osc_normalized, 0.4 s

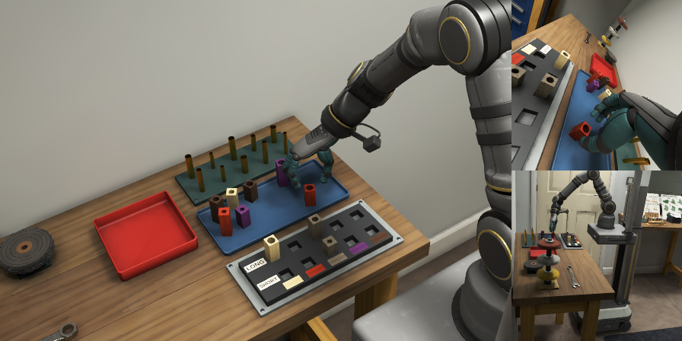R 469 58 884, 0 0 -100, 45 89 0, 35, tips 12 15 104, 20 63 105, 5 63 105. Base. Camera -247 513 1673, 67 -33 -67, -50 -86 -8

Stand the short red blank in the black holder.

[0.006, 0.009, -0.084, 0.000, 0.000, 0.000, 0.37, -0.001, 0.033, 0.000, 0.000, -0.033, 0.000, 0.000, -0.026, 0.000, 0.000, 0.000, 0.000]
